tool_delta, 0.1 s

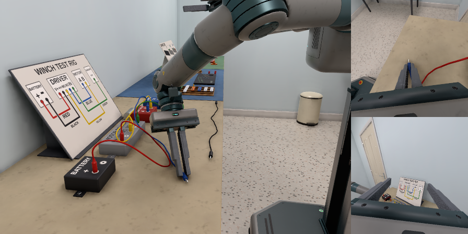R 79 -79 1255, -87 7 -50, -46 25 85, 128. L 19 371 643, 17 81 -56, -96 0 -29, 10. Camera 1187, 0 32 95, 100 0 0

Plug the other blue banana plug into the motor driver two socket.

R500500500500500500500 L503500495500500500491
